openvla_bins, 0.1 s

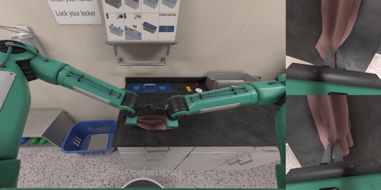R 140 159 560, 0 53 85, 1 -85 53, 7. L -53 151 561, 0 57 82, -1 82 -57, 8. Base. Head 0 41. Camera 538, 0 -75 -66

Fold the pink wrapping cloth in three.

128 128 128 127 128 128 10 128 128 128 128 128 128 14 128 128 128 128 128
